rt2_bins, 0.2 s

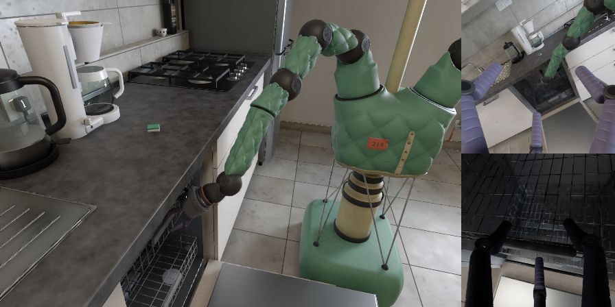R 573 -688 603, 26 -79 -55, -84 -47 28, 78. L 511 41 1129, -17 -98 -7, -99 17 0, 102. Camera 1182 -316 1235, -84 -22 -50, -26 97 1

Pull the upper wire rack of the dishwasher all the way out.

0 128 128 128 128 129 128 160 128 128 128 128 128 128 0
